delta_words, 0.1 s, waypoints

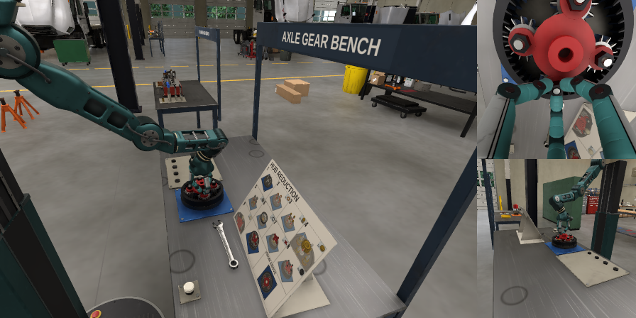R -133 615 841, 4 100 2, 100 -3 -1, 13, tips 0 -15 151, 12 7 152, -14 8 152. Base. Camera 708, 1 49 87, 100 -2 0

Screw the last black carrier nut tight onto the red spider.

R right 2 up 1 near 1 tipaway 2 cw 41 tipleft 1 close 13t500519489i474485481m525486483 B500500500
